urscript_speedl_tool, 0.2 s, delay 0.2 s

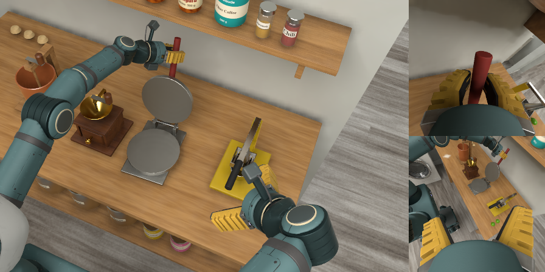R 105 670 329, -39 66 64, 70 -23 67, 87. L -38 925 963, 79 43 43, 56 -25 -79, 24. Camera 1230, 5 82 57, 100 -6 0

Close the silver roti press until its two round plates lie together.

speedl(in_tool([0.000, 0.000, 0.000, 0.00, 0.00, 0.00]), a=5) # right
rq_move(1) # right
speedl(in_tool([-0.009, 0.040, -0.054, -0.18, -0.08, 0.18]), a=5) # left
rq_move(189) # left
